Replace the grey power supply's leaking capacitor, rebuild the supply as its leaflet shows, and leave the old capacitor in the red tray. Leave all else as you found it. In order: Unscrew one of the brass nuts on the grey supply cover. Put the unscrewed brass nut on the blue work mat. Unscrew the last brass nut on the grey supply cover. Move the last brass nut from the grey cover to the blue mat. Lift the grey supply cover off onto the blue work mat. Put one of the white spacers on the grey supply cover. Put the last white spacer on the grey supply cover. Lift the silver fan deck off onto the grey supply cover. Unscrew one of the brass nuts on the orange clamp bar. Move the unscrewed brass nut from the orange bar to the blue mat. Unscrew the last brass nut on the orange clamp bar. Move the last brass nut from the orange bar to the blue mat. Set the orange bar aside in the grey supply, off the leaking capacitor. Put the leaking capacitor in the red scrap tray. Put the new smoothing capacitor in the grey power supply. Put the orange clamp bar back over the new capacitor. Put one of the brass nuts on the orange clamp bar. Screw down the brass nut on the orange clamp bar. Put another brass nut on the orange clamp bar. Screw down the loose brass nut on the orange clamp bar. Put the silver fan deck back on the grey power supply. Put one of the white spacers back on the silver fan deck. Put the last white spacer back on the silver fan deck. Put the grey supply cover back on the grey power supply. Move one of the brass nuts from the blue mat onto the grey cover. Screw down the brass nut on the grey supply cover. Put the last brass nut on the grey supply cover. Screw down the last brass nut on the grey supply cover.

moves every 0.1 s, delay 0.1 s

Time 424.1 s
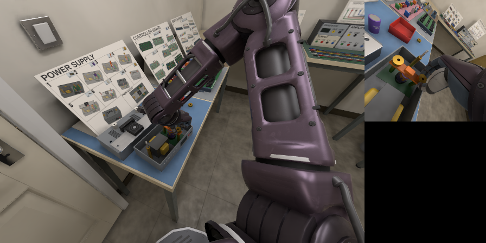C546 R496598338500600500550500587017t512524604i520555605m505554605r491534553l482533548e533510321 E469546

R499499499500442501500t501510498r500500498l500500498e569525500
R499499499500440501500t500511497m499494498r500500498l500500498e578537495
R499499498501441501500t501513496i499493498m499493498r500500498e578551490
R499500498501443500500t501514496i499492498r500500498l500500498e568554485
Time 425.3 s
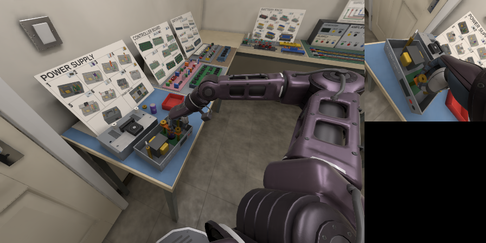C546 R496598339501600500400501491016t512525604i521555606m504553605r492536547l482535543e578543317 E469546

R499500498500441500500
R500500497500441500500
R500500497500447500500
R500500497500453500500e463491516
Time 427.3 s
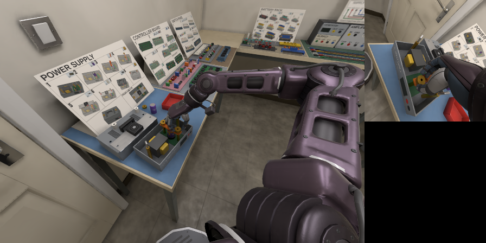C546 R496595338501600500400501506026t513520605i521558605m504558606r492535550l482533545e579539316 E469546

R499500499500548500500r500499504l500500502e510515495
R499500500500551500500l500500501
R499499501500554500500r500501503l500500501
R498499501501557500500r500500502l500500501
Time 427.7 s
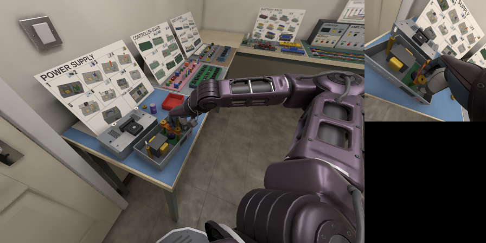C546 R496596338501600499420501560025t513521605i520558605m505558606r492533554l482533547e581543315 E469546

R498499500500561500500r500500501l500500501e460481524
R497500499500562500500l500500501e441456524
R498501499500561500500l500500501e426433515
R500501501501561499500l500500501e417428503
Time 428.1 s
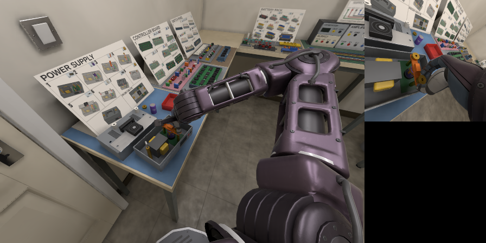C546 R495596337499600498497502600025t513521605i520558605m505559606r492534555l482533549e559527324 E469546

R502503501501563498500l500499501e413438492
R502504501501559498500m500499499e424459488
R500503500501539499500e453479491
R500500500
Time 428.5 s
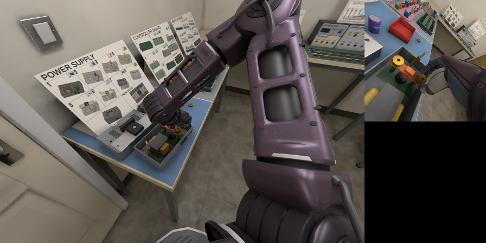C546 R496597338500600500562500579025t513521605i520558605m505558605r492534555l482533550e536511322 E469546

hold
hold
hold
hold
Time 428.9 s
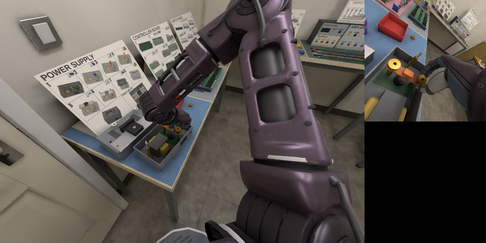C546 R496597338500600500567500574025t513521605i520558605m505558605r492534555l482532550e531509321 E469546

hold
R499500499
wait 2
R499499500t500502500i500498500
Rt500505500i500495500m500496500
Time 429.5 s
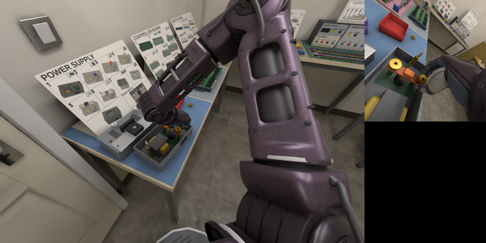C546 R496597338500600500567500574024t513521605i520558605m505558605r492534555l482532550e530510321 E469546

R499499499500499500500t500505500i500495500
Rt500505500i500494500m500496500
R500499499500499500500t500502499i500498499m500500501
R500500499500499500500t500507498i499496499m500498499
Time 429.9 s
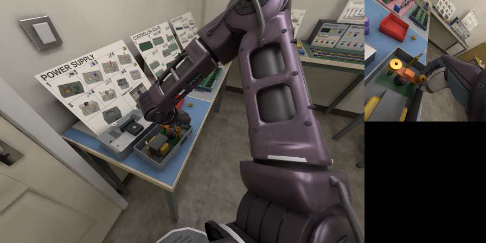C546 R495597338500600500566500575019t513523605i520554606m505556606r492534555l482532550e531509321 E469546

R499500499500496500500t501512496i499494498m500495498r500500498l501501498
R499500499500486500500t501513496m500494497
R500499499500474500500r500500497
R500499499500459500500i499493498l500500498e537506501
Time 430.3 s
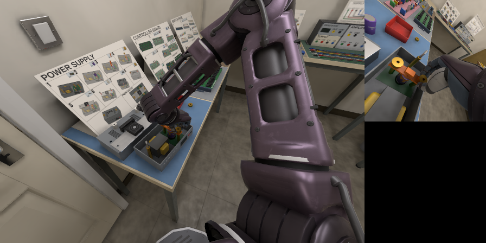C546 R496597338500600500552500586017t513525604i520554606m505555605r492534553l482533548e534509321 E469546

R500499499500448500500t500513497r500500498e557517502
R500499499500441500500t500514496r500500498l500500498e572529500
R499499499500440501500i499492498m500494498r500500498l500501498e578542495
R499499499501442501500r500500498e576551489
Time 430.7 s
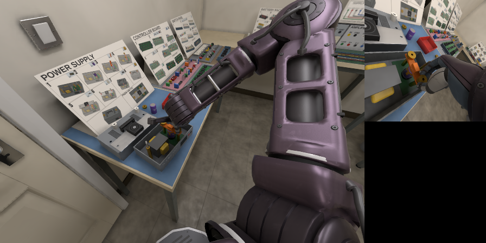C546 R495597338500600499479501598017t513525604i520553605m505555605r492533551l482534546e559519321 E469546

R499500499501444501500r500500498l500501498e564554485
R500500499501448500500
R500500499501451500500e529524486
R499500500501454500500t501514496r500501499l500501499e517519492
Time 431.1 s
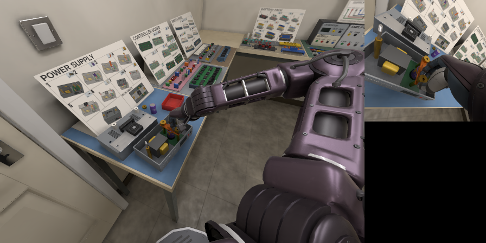C546 R495597338501600500420501560017t513525604i520553606m506555605r492533549l482534544e578534316 E469546

R499500500500455500500e509520498
R499500500500455500500e502520503
R499500500500452500500e494518508
R499500500500448500500r499501499
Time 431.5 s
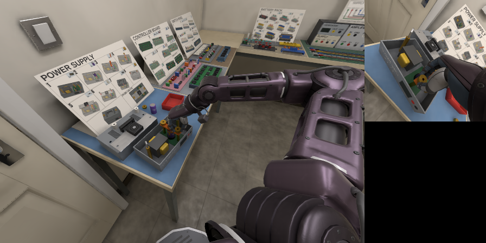C546 R495597338501600500400501503017t513525605i520553606m506554605r492534548l482535543e579542317 E469546

R499500499500443500500
R499500499500440500500
R499500499500442500500
R498500499500448500500e462498519
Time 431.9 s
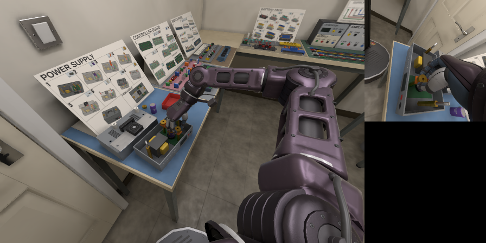C546 R495597338500600500420500440017t514525605i520553606m506554605r491535547l482535543e571543322 E469546

R498500498500455500500e460486516
R499500498500463499500e463473510
R499499498501478499500
hold
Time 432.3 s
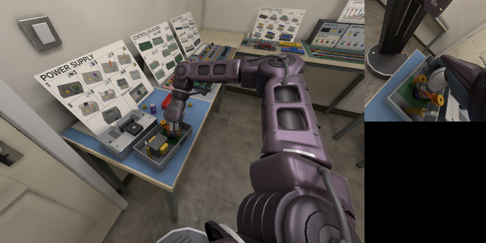C546 R495597338499600500466499406017t515524605i520553606m506554605r491535547l482535543e555537328 E469546

hold
R500500499500501498500t499512497i499493498m500496499r500501500
R500499499500507498500t499505499i499497499m500498499e504496498
R500495499500527499500t500499500i500501500m500501500r500499500
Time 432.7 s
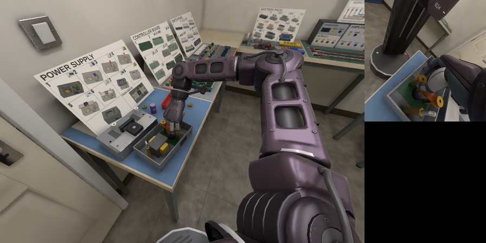C546 R495597338500600500464500407017t514524605i521554606m506554605r491536547l482535543e555536328 E469546

R500492499500548500500t500497500i500503500m500503500r500499500e542505484
R500493499500562500500t501496500i500504500m500504500e552512478
R501496498500563500500e549510475
R500498498500557500500t500499500i500503500m500501500r500500502l500499501e538504477
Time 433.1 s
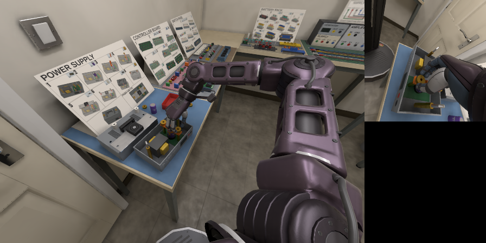C546 R496595339501600500411501455025t515520605i521558606m506558605r491535547l482535543e572539321 E469546

R498499498500552500500t499500500r500499505l500498504
R498499499500549500500i499500499l500499503
R499500499500548501500t498500499l501499504e516510489
R499500499500548501500t499500500r500500502l501499503e509516495
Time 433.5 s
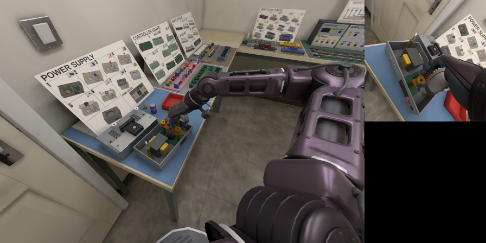C546 R496595338501600500402501521025t514520605i520558605m506558605r492534552l482534547e581540315 E469546

R500500500500550500500r500500502
R499499500500553500500l500499502
R498499500501557500500r500500502
R498499500501559500500l500500501e462486524
